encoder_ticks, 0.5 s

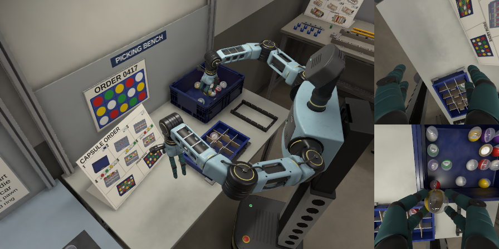R joints 98 51 -92 93 -93 95 -23, 529 -273 219, 8 -12 -99, -43 -90 8, 29, tips 19 -22 130, 19 23 131, -19 23 130, -19 -23 131. L joints 107 43 -101 78 -78 93 -16, 550 254 250, 0 0 -100, 64 -77 0, 112, tips 18 66 131, 19 -66 131, -19 -66 131, -19 66 131. Torso joints 760. Base. Camera 311 874 1160, 19 -66 -72, -96 -28 0
3162,2624,1004,3107,986,3130,1787,29,19,-22,130,19,23,131,-19,23,130,-19,-23,131,3268,2537,899,2938,1160,3110,1866,112,18,66,131,19,-66,131,-19,-66,131,-19,66,131,760,0,0,2048

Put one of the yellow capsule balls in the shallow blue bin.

3084,2482,1003,3153,996,3074,1983,14,18,-15,128,19,11,127,-19,11,127,-19,-11,127,3268,2538,899,2939,1160,3109,1866,112,19,66,131,19,-66,131,-19,-65,131,-19,66,131,760,0,0,2048
